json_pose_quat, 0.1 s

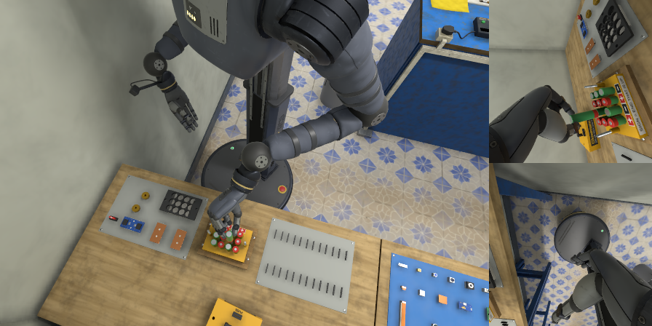R 174 -113 71, 9 92 -37, -8 -36 -93, 96, tips 15 -12 123, 21 106 124, 4 106 125, -13 107 122, -28 104 102. L 358 265 143, 40 60 -69, -83 56 0, 5, tips 16 -33 124, 16 -60 125, 7 -45 62, -10 -43 56, -22 -42 51. Base. Camera 424 392 847, -31 -30 -90, -68 73 -1
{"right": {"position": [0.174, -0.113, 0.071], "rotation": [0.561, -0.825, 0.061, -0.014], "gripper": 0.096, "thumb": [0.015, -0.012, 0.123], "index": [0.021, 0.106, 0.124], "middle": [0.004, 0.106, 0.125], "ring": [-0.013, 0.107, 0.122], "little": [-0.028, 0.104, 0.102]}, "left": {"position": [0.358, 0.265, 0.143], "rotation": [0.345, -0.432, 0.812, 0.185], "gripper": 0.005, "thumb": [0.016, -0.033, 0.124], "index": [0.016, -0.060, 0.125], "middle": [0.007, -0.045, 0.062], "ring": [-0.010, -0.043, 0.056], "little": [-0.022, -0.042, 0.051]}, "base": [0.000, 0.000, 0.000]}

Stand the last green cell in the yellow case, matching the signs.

{"right": {"position": [0.175, -0.112, 0.071]}, "left": {"position": [0.358, 0.266, 0.140], "rotation": [0.353, -0.429, 0.810, 0.188], "gripper": 0.000, "thumb": [0.016, -0.042, 0.122], "index": [0.017, -0.051, 0.123], "middle": [0.007, -0.045, 0.063], "ring": [-0.011, -0.043, 0.055]}}
